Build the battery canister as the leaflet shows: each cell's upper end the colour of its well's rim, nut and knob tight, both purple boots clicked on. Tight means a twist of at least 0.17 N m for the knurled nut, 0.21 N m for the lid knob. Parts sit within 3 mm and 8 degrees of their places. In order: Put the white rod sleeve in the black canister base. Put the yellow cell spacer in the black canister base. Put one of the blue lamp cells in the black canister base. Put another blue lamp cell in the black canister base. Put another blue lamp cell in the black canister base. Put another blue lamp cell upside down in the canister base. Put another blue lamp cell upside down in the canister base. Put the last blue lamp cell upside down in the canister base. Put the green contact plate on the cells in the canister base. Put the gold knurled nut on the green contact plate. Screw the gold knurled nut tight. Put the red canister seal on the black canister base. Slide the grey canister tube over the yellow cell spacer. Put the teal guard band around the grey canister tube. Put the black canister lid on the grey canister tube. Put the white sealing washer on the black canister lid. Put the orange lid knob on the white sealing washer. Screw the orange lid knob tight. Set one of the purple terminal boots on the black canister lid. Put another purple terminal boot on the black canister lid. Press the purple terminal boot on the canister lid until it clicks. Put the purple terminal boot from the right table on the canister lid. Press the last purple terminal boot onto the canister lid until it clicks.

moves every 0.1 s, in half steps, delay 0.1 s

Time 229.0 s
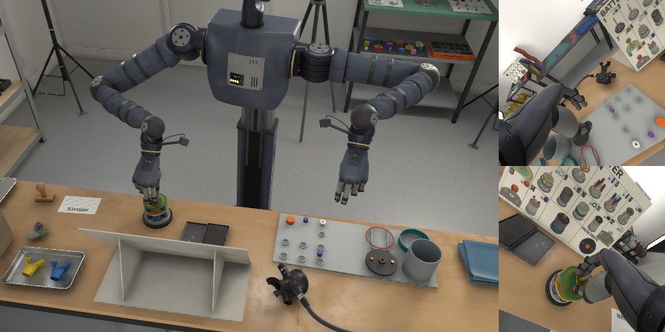C541 R432754498500600500486500401017t516531624i524562625m506563625r490543556l478541551e380709582 L572721472500600500527500596031t515476625i524430626m506430625r490460566l479461559e639672550

Rt500498500i500503500m500503500
Rt500497500i500504500m500504500
R500500500t500495500i499505500m500504500r500500503l500500503
Rt500497500i500502500m500502500r500499504l500499503
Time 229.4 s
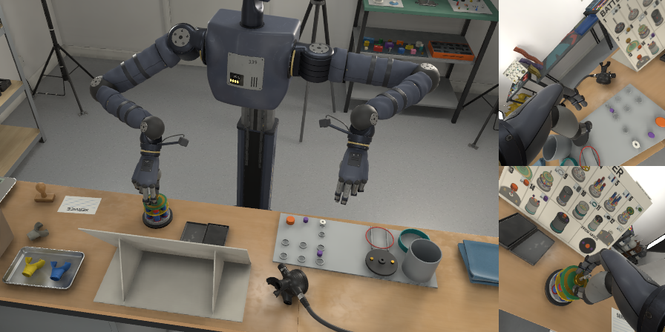C541 R432755499500600500486500401024t516527624i524567625m506567625r490542556l478541551e379709582 L572721472500600500527500596031t515476625i524430626m506430625r490460566l479461559e639672550

R501498499500492500500i500501500r500499507l500499504
R501498499500458500500l501498504
R500498503500422500500r500500504l500500503
R497498503500414500500l500500503e474446513
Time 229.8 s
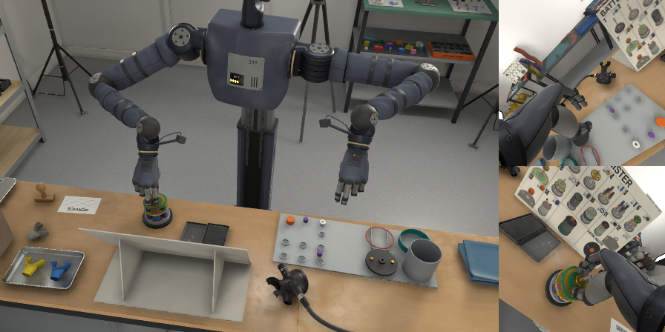C541 R432755498500600501508501400028t515525624i524568625m506568625r491541563l479539556e378707584 L572721472500600500527500596031t515476625i524430626m506430625r490460566l479461559e639672550

R497496500499418499500r500500502l500500502
R499496499500420497500l501499502
R501498499500422497500
R501498499499420499500
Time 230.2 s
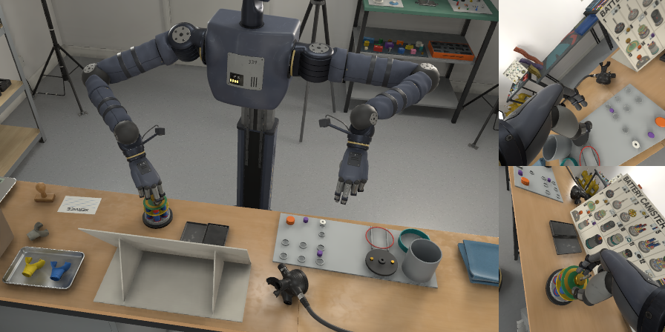C541 R432754499500600501565501424028t515525624i524568625m506568625r491541566l479539559e374698584 L572721472500600500527500596031t515476625i524430626m506430625r490460566l479461559e639672550

R500500500500412500500
R499500499500406500500
R500498497501402499500
R501498499501408499500
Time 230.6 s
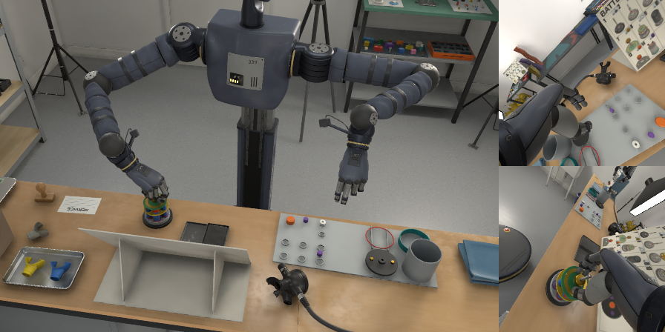C541 R432754499500600500598500483028t515525624i524568625m506568625r491540566l479539559e378699574 L572721473500600500527500596031t515476625i524430626m506430625r490460566l479461559e639672550

R501498499500442500500
R500500500
hold
R498500504500500500500t500504500i500496500m501496500
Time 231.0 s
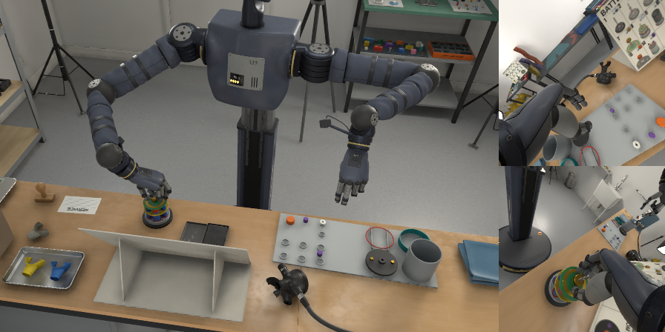C541 R432754498500600500598500518028t515525624i524568625m506568625r491540566l479539559e383701564 L572721472500600500527500596031t515476625i524430626m506430625r490460566l479461559e639672550

Rt500505500i500495500
Ri500495500m500496500
Rt499504500i500495500m500495500
R500500500500506500500t499499500i500495500m499500500
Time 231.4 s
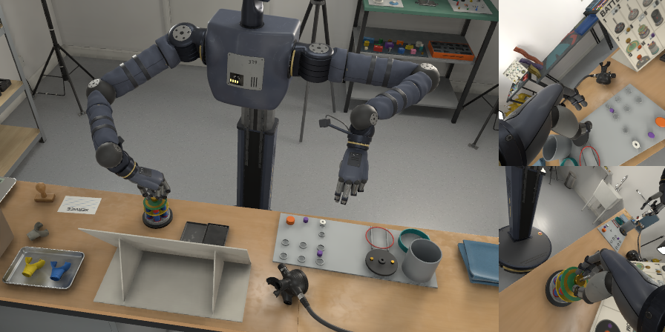C541 R432754498500600500598500518020t516529625i524563625m506565625r491540566l479539559e383701564 L572721472500600500527500596031t515476625i524430626m506430625r490460566l479461559e639672550

R500502500500536500500i500497500m500501500
R500504500500566500500t501514496i499495498m500494497r500500499l500500499
R499504501500578500500t503527491i498490496m500488495r499500497l500500497e468488561
R499502501500576500500t504531488i497487495m499486494
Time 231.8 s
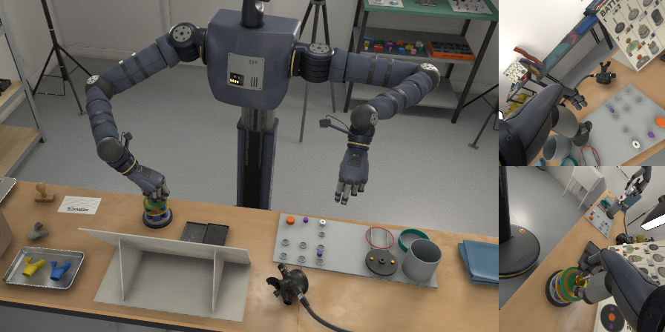C541 R432754498500600501599500484017t515530624i524561625m506563625r491540565l479539559e380701570 L572721472500600500527500596031t515476625i524430626m506430625r490460566l479461559e639672550

R500500500500546500500t504531487i497485494m499485494r500500497l501500497
R501500499499516499500t504533485i497482493m499484493r500500497l501501498
Rl501501498
Rr500500497l500500498
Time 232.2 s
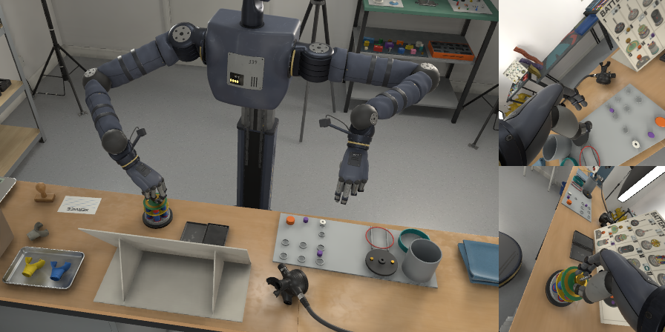C541 R432754499501600500590500456015t515532624i525561625m506562625r490540561l479540555e377699578 L572721472500600500527500596031t515476625i524430626m506430625r490460566l479461559e639672550

Ri496483493l500500498
Rr500501497l500500498
R500502500500504500500
R500502500501534501500r500501498l500501498
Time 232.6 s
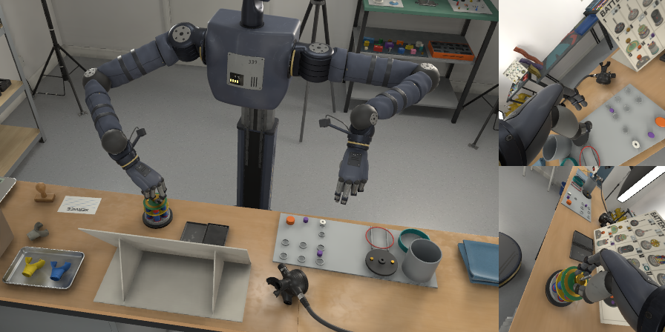C541 R432754498501600500590499456015t515532624i525561625m505562625r490541558l479540553e376699578 L572721473500600500527500596031t515476625i524430626m506430625r490460566l479461559e639672550

R499502499501566501500
R499502499499578501500r500501499
R499502499499574501500e498516528
R499500499499548499500
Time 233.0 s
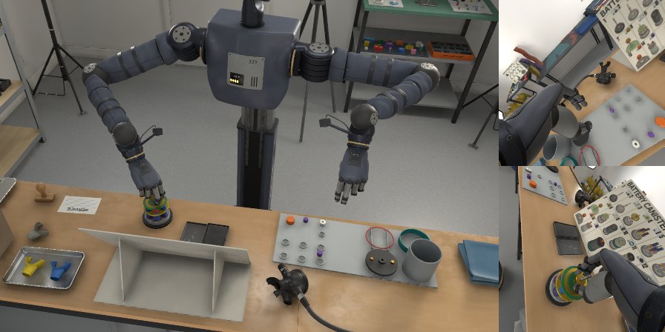C541 R432754499500600500560500420015t515532624i525561625m505562625r490542557l478541551e375698583 L572721473500600500527500596031t515476625i524430626m506430625r490460566l479461559e639672550

Rt504533485r499501499l500501500
R500500497500504500500
hold
R499500499
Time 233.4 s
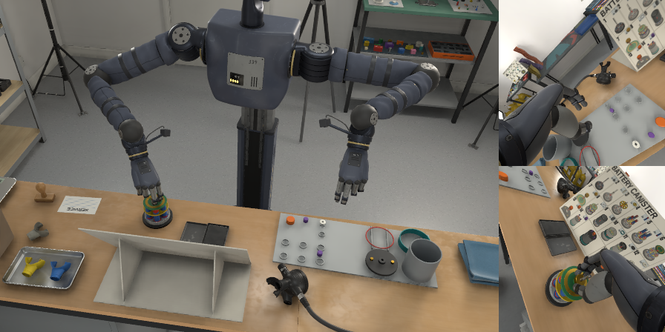C541 R432754498500600500547500412015t516532624i525561625m505562625r490543556l478542551e375700586 L572721473500600500527500596031t515476625i524430626m506430625r490460566l479461559e639672550

hold
R499502499500504500500
R499502499501530501500
R500502500501562501500
R500502500500578500500
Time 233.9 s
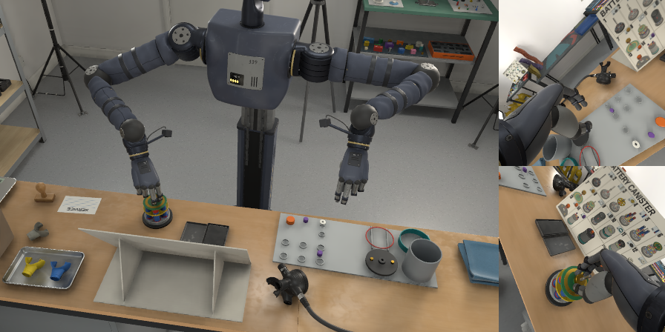C541 R432754498500600500538500407015t516532624i525561625m505562625r490543556l478542551e375701585 L572721473500600500527500596031t515476625i524430626m506430625r490460566l479461559e639672550

R499502499500578500500
R499500499500552500500
hold
hold
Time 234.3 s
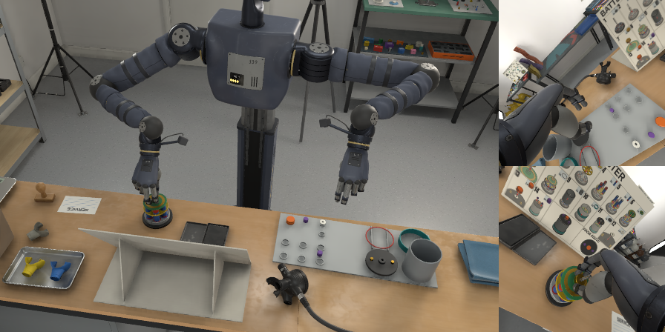C541 R432754498501600500487500401015t516532624i525561625m505562625r490543556l478542551e379708583 L572721472500600500527500596031t515476625i524430626m506430625r490460566l479461559e639672550

hold
Rt502519493i497490496m500491496
Rt500502500i500499500m500499500
Rt500499500i500501500m500501500
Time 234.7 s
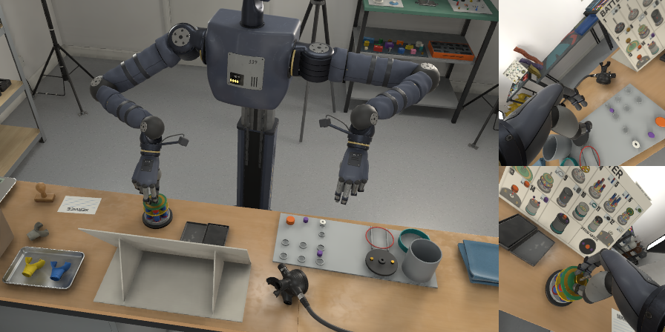C541 R432754498501600500486500401015t516531624i525561625m505562625r490543556l478542551e379709582 L572721473500600500527500596031t515476625i524430626m506430625r490460566l479461559e639672550

Rt499498500i501502500m500503500
Rt500498500i500504500m500504500
Rt499496500i500505500m500505500r500499502l500499501
Rt499496500i499505500m500503500r500500504l501498503
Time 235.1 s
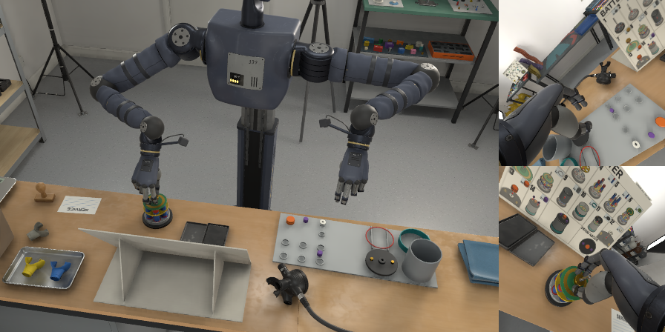C541 R432754498500600500486500401021t516528624i525564625m505565625r490543556l478542551e379709582 L572721472500600500527500596031t515476625i524430626m506430625r490460566l479461559e639672550

Rt499498500i499503500m501502500r500499504l501497504
Ri499501500r500499507l501499505
hold
R500500500500482500500r500499504l500500503
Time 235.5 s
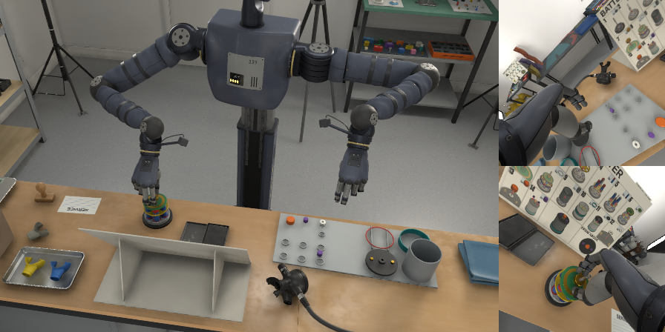C541 R432754498500600500487500401028t515525624i524569625m506568625r490541561l479539555e379709582 L572721472500600500527500596031t515476625i524430626m506430625r490460566l479461559e639672550

R501500501501442501500
R500498503500416500500r500500501l500500502
R499496501499414499500r500500501e477450507
R499496499499420499500
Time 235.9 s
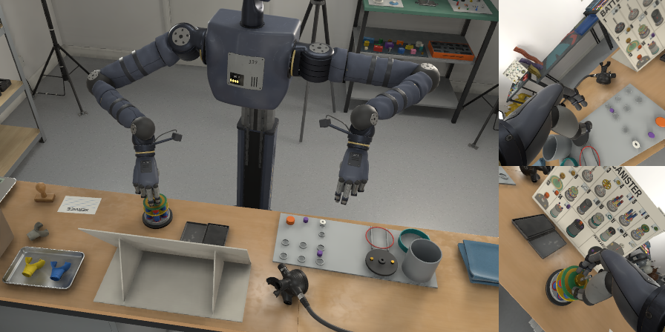C541 R432754498499600501524501403028t515525625i524568625m506568625r490540565l478539558e376703585 L572721472500600500527500596031t515476625i524430626m506430625r490460566l479461559e639672550

R499496499500422497500
R499498499501422499500
R501500499500418500500
R501500499499410499500
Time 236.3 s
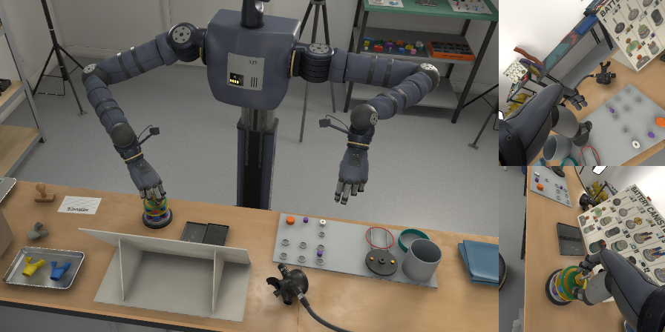C541 R431754498499600501575501434028t515525625i524568625m506568625r490540566l478539559e375698582 L572721472500600500527500596031t515476625i524430626m506430625r490460566l479461559e639672550

R500500500499404499500
R500500500500400500500
R501498499500420500500
R503498500503460500500
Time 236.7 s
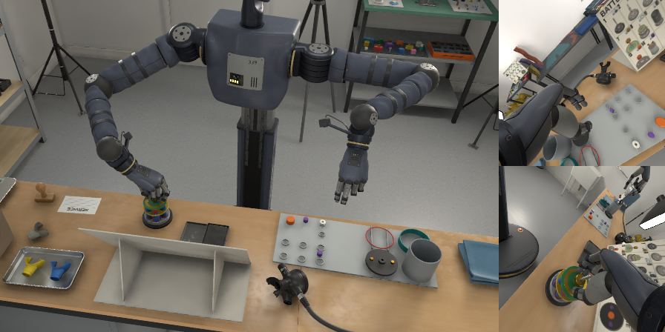C541 R431754498500600499600500500028t515525625i524568625m506568625r490540566l478539559e381701568 L572721472500600500527500596031t515476625i524430626m506430625r490460566l479461559e639672550

hold
hold
Rt500506500i500495500m500496500
hold
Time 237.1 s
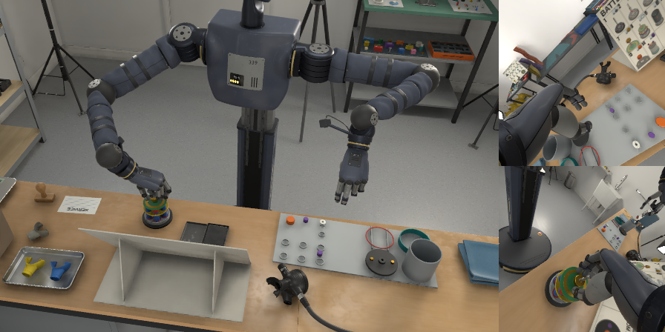C541 R432754498500600501599500517028t515525625i524568625m506568625r490540566l478539559e383701564 L572721472500600500527500596031t515476625i524430626m506430625r490460566l479461559e639672550

Ri500495500m500496501
Rt499500500i500495500m500496500
R500500500500516500500t500502500i500499500m499500500
R499504501499548501500t501515496i499494498m500495498r500500499l501500499
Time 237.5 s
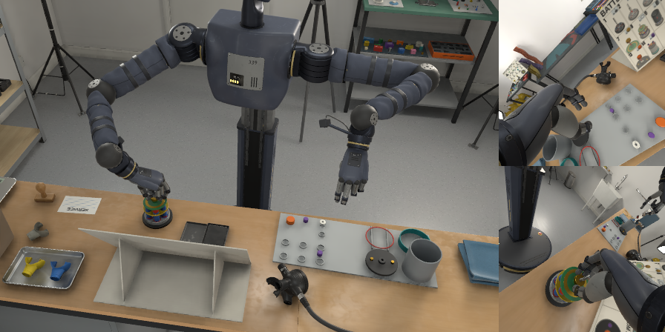C541 R432754498500600501599500517020t515529625i524563626m506564626r490540566l478539559e383701564 L572721472500600500527500596031t515476625i524430626m506430625r490460566l479461559e639672550

R497504500499572501500t503529489i498489496m499490495r500500497l501500497e468492558
R499504501499580499500t504537483i497483493m499484492
R500502500499566499500t504534484r500500497
R501500499499532499500i497481493m500483493r500500497l501500498
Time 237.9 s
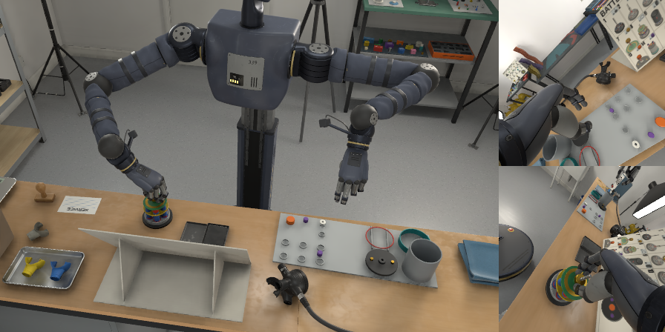C541 R431754498500600500595500470015t515533624i524562625m505564625r490540564l479539557e378700575 L572721473500600500527500596031t515476625i524430626m506430625r490460566l479461559e639672550

R503502497500508500500t504533485l501501498
Ri496482493m501483492r500500497l500501498
Rt504534484i495484493l500500498
Rr500501497l500500498
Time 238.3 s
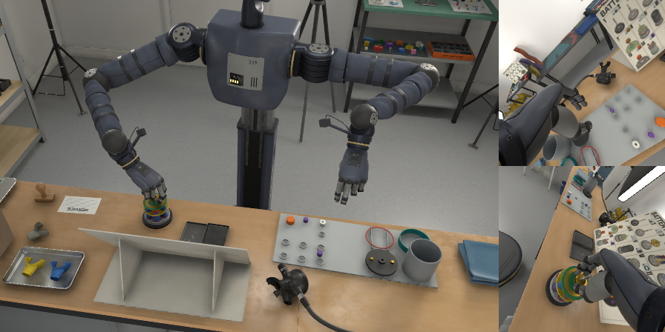C541 R432754498500600500590500456014t515532624i525561625m506563625r490540561l479540555e377699578 L572721472500600500527500596031t515476625i524430626m506430625r490460566l479461559e639672550

hold
R499502499500516500500
R499502499500548500500m499484493r500501498l500501498
R500502500500572500500
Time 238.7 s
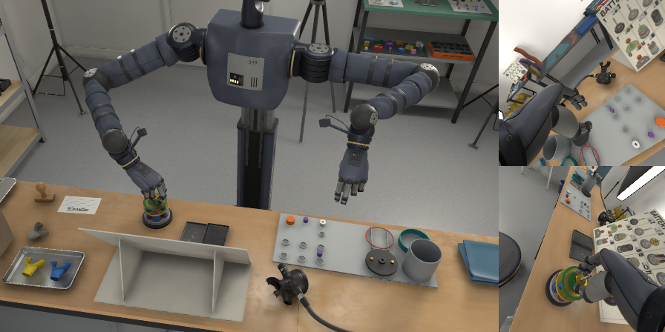C541 R432754498500600500588500452015t515532624i523562625m507563625r490541558l479540553e376699579 L572721472500600500527500596031t515476625i524430626m506430625r490460566l479461559e639672550

R500502500500578500500e494506532
R499502499500566500500i498482493r500501499l500501500
R499502499500536500500
hold
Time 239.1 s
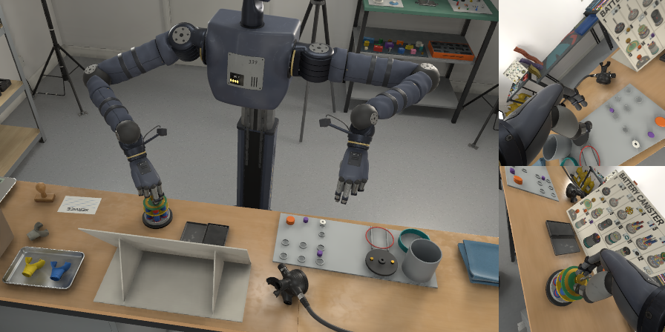C541 R432754498500600500551500414015t515532624i524562625m506563625r490542556l478541551e375700585 L572721473500600500527500596031t515476625i524430626m506430625r490460566l479461559e639672550

hold
R499502499500534500500
R499502499500570500500
R499502499501582501500
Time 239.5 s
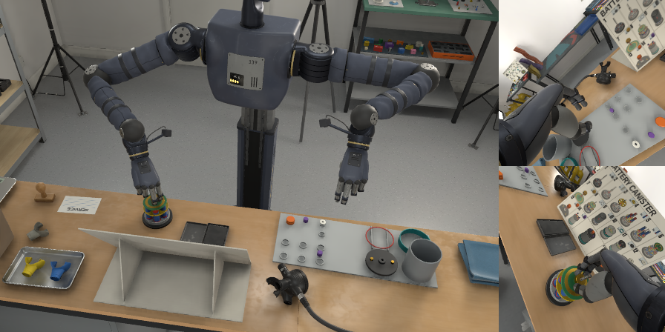C541 R432754498500600500538500407014t515533624i525561625m506563625r490543556l478542551e375701585 L572721473500600500527500596031t515476625i524430626m506430625r490460566l479461559e639672550

R499502499501576501500
R497502497499548501500
hold
hold
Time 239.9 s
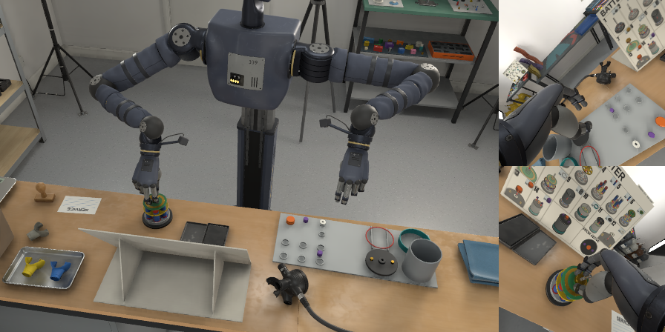C541 R432754498500600500487500401014t515532624i525561625m506563625r490543556l478542551e379708582 L572721472500600500527500596031t515476625i524430626m506430625r490460566l479461559e639672550

hold
Rt506534484i495483493m500483492
hold
R499500499500500500500
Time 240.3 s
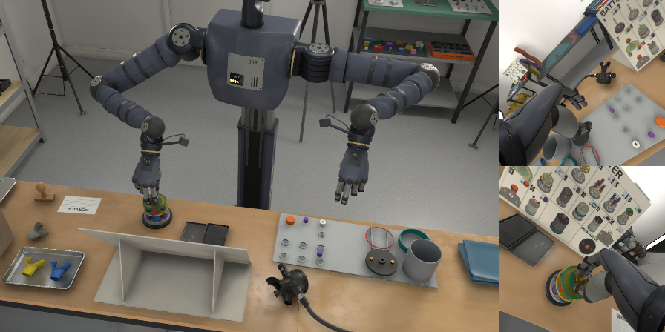C541 R432754498500600499486499401014t515532624i525561625m506563625r490543556l478542551e379708582 L572721473500600500527500596031t515476625i524430626m506430625r490460566l479461559e639672550

hold
hold
hold
Rt503530487i498484494m499486493
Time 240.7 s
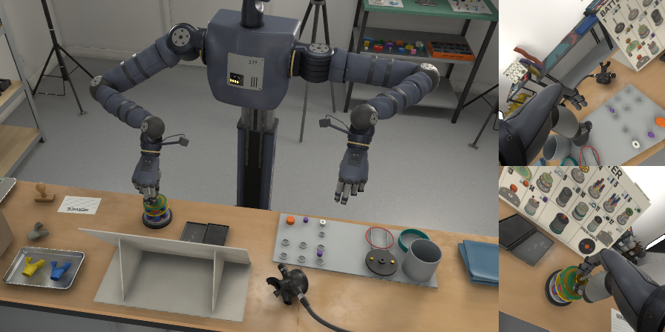C541 R432754498500600499486499401015t517532624i523562625m507563625r490543556l478542551e379708582 L572721472500600500527500596031t515476625i524430626m506430625r490460566l479461559e639672550

Rt501513496i499493498m499494498
Rt500499500i500501500m500501500
Rt500498500i499502500m500502500
Rt500498500i499503500m501503500
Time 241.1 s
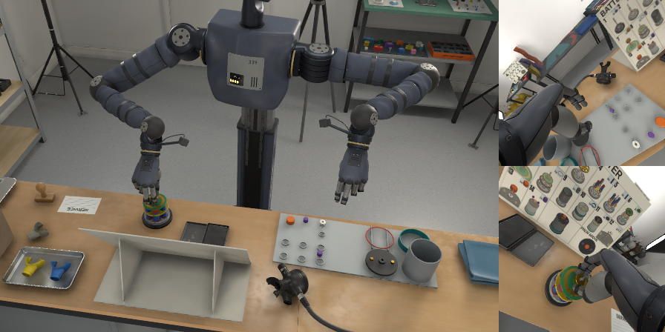C541 R432754498500600499486499401019t516530624i524564625m506564625r490543556l478542551e379708582 L572721472500600500527500596031t515476625i524430626m506430625r490460566l479461559e639672550

Rt500497500i499504500m500504500
Rt500495500i500505500m500505500r500500503l501498502
Rt499496500i500503500m500502500r500499504l500499502
R501500501500498500500t499498500i500501500r500497504l501498506
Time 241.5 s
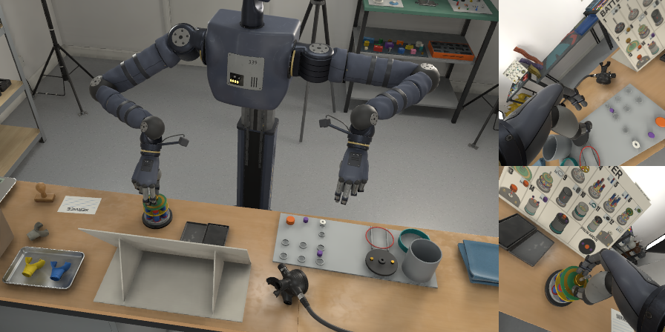C541 R432754498500600499486499401028t516526624i523568625m507569625r490542558l478541552e379708582 L572721472500600500527500596031t515476625i524430626m506430625r490460566l479461559e639672550

R501500501501466499500m500499500r500498505l500500504
R499500501503426500500r500500504l500499502
R497496500500414500500r500500504l500500502e475448514
R497496500499416499500
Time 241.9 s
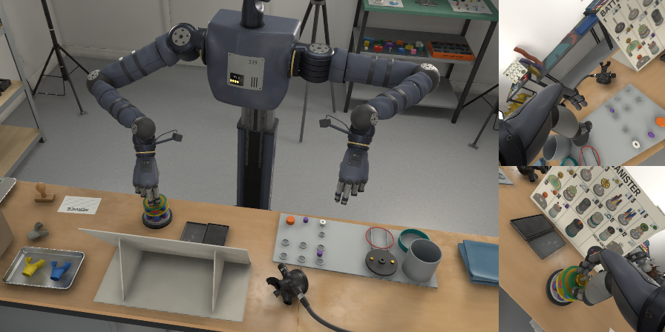C541 R432754498499600501522501402028t515525624i523569625m507568625r490540563l478540556e377704584 L572721472500600500527500596031t515476625i524430626m506430625r490460566l479461559e639672550

R496498498499420499500r500500502
R499498499500422497500l500500502
R500498497501420499500
R500500497500414500500
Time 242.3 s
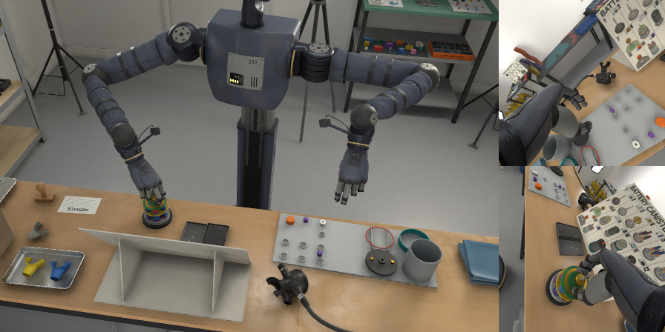C541 R431754498500600501574501433028t515525624i523569625m507568625r490540565l478540559e375698583 L572721472500600500527500596031t515476625i524430626m506430625r490460566l479461559e639672550

R499500499499408499500
R500498500499402499500l501499500
R501498499500404500500
R501498499500436500500
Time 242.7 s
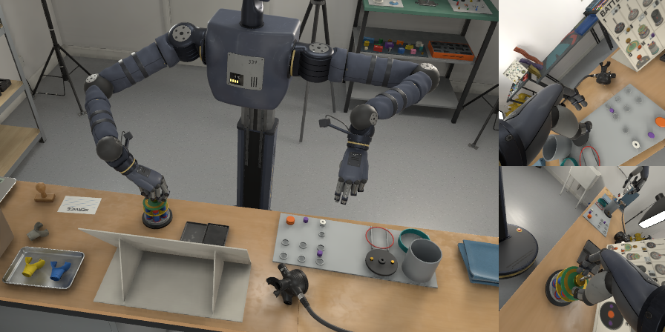C541 R432754498500600499600500498028t515525624i523569625m507568625r490540566l479539560e380700571 L572721472500600500527500596031t515476625i524430626m506430625r490460566l479461559e639672550

R500500500501474501500
hold
R499500501500500500500t500503500i500498500m500498500
Rt500505500i500495500m500495500
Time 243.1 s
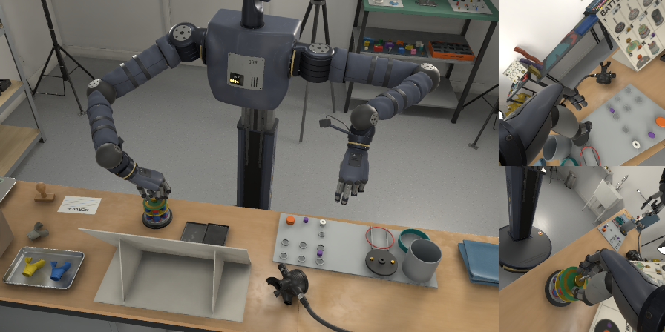C541 R432754498500600500598500518028t515525624i523569625m507568625r490540566l479539559e383701564 L572721472500600500527500596031t515476625i524430626m506430625r490460566l479461559e639672550

R500500500t500505500
Rt500505500i500495500m500495500
R500500500500502500500t499500500i500495500m499500500
R500502500500528500500t500503499i500499500m499499500e485494522
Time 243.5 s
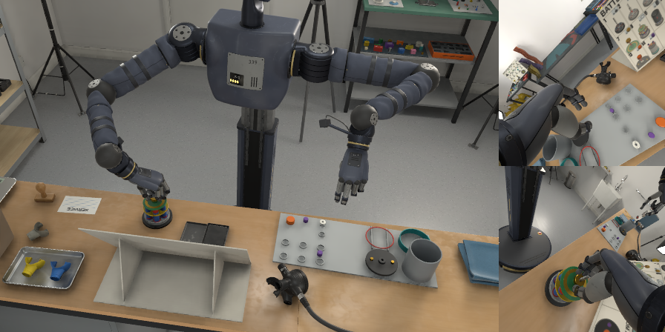C541 R432754498500600500598500517020t515529625i523564626m507564625r490540566l479539559e383701564 L572721472500600500527500596031t515476625i524430626m506430625r490460566l479461559e639672550

R500504500500562500500t501517495i499493498m499492497r500500499l500501499
R499502501500578500500t503530488i498488495m499487494r500500497l500500497
R499502501500578500500t503529488i498486494m500487494l501500497
R500502500500554500500t503531487i498484494m500486494r500500497l501500497
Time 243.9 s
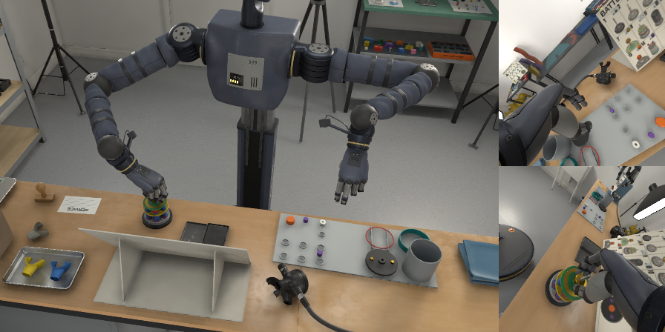C541 R431754498500600500596500472016t516532624i524563625m505562625r490540564l479539558e379700572 L572721473500600500527500596031t515476625i524430626m506430625r490460566l479461559e639672550

Rt504532485i497482493m500484492r500500497l501501497
hold
Rt504533485i497483494r499500497l500500498
Rm499485493r499500497l500500498
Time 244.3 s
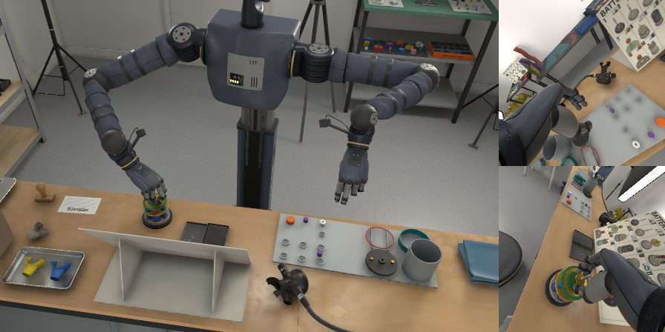C541 R432754498500600500590500456015t516532624i524562625m506562624r491540560l479540554e377699577 L572721472500600500527500596031t515476625i524430626m506430625r490460566l479461559e639672550

R501500501
R501500501500502500500
R501502501500528500500r500501498l500501499
R500502500500562500500
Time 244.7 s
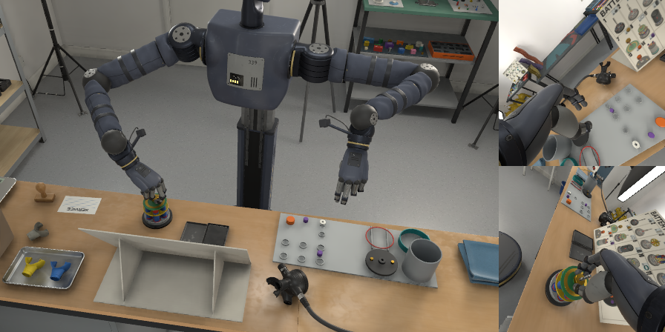C541 R431754498500600500588500453015t516532624i525562625m506562624r490540558l479540553e377699577 L572721472500600500527500596031t515476625i524430626m506430625r490460566l479461559e639672550

R501502501500576500500
R501502501500578500500i496483493r500502499l500501499e497512530
R500500500500556500500
R501500499499524501500
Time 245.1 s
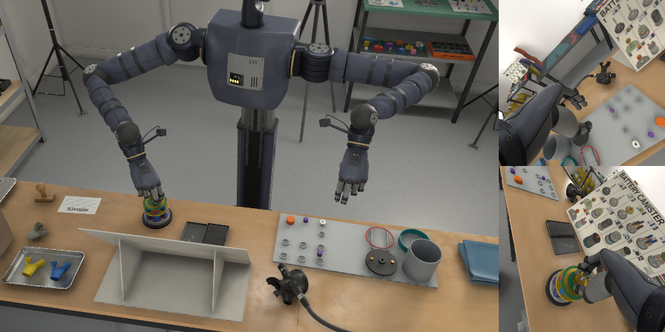C541 R432754498501600501552500414015t515532624i525562625m506562624r490542556l478541551e375699584 L572721473500600500527500596031t515476625i524430626m506430625r490460566l479461559e639672550

hold
hold
R500502500500534500500
R500502500500568500500
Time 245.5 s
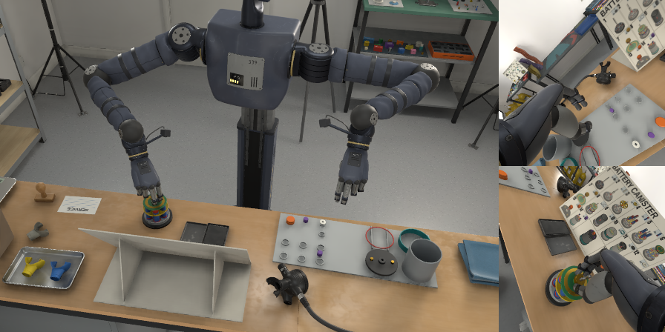C541 R432754498500600500543500410015t515532624i525562625m506562624r490543556l478542551e375700585 L572721472500600500527500596031t515476625i524430626m506430625r490460566l479461559e639672550

R500502500500580500500
R499502499500578500500
R499500499500550500500
hold
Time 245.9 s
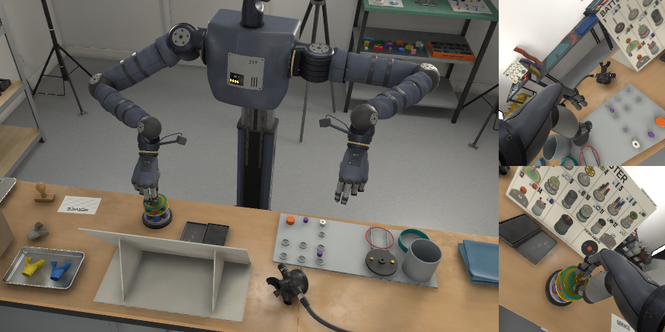C541 R432754498501600500489500401015t515532624i525562625m506562624r490543556l478542551e378707583 L572721473500600500527500596031t515476625i524430626m506430625r490460566l479461559e639672550

hold
hold
Rt502518494i498491497m500492497
Rt499500500i500499500m500499500
Rt500498500i500501500m500501500
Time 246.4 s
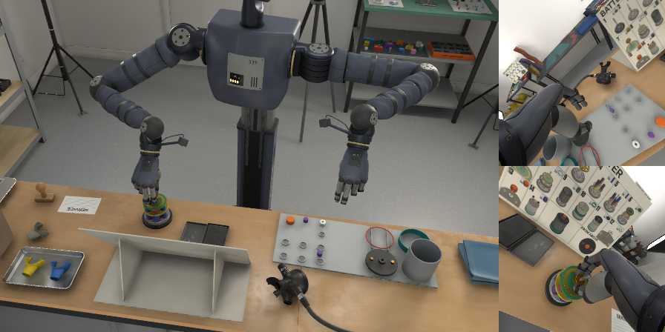C541 R432754498500600500486500401016t516531624i525562625m506562625r490543556l478542551e379708582 L572721472500600500527500596031t515476625i524430626m506430625r490460566l479461559e639672550

Rt500498500i500503500m500503500
Rt500498500i500504500m500504500
Rt500496500i500505500m500505500r500499502l500499501
Ri499503500m500503500r500497503l501497503
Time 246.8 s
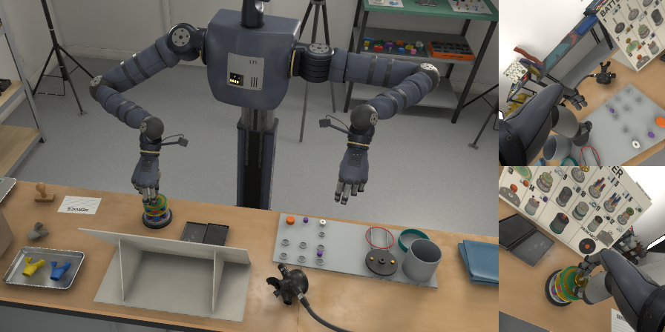C541 R432754498500600500486500401023t515528624i525566625m506566625r490543556l478542551e379708582 L572721472500600500527500596031t515476625i524430626m506430625r490460566l479461559e639672550

Rt500498500r500498506l501498505
R500500500500478500500r500499504l500499503
R501498501500438500500r500500503l500500502
R500496500500414500500r500500502l500500502e474450516
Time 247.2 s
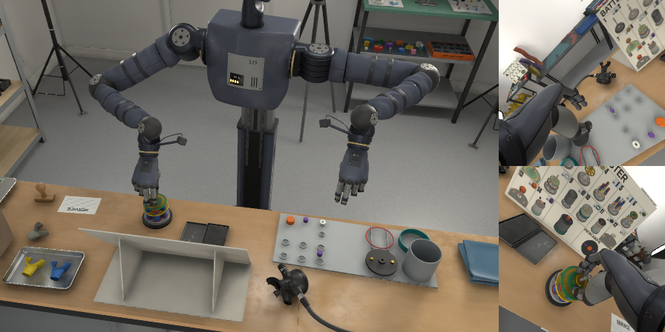C541 R432755498500600501500501400028t515525624i524568625m506568625r490540562l478539555e379707583 L572721472500600500527500596031t515476625i524430626m506430625r490460566l479461559e639672550

R497496500500414500500r500500502
R497496500499420499500r500500502
R499498499499422499500r500500502l500500502
R500498497499422499500r500500502
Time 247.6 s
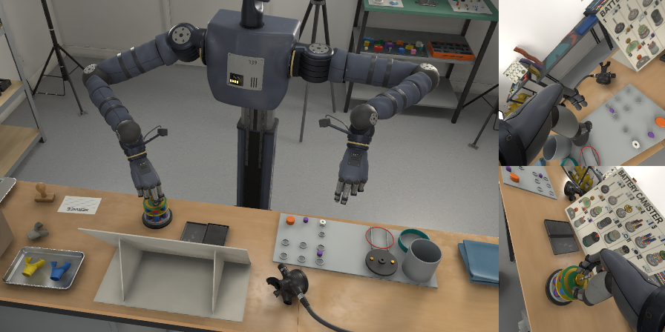C541 R431754498499600500560501420028t515525624i524568625m506568625r490540564l478539557e375699584 L572721472500600500527500596031t515476625i524430626m506430625r490460566l479461559e639672550

R501500499501416499500r500500502
R500500500501408499500l501500501
R500498500499404499500
R500500500500402500500e535504425
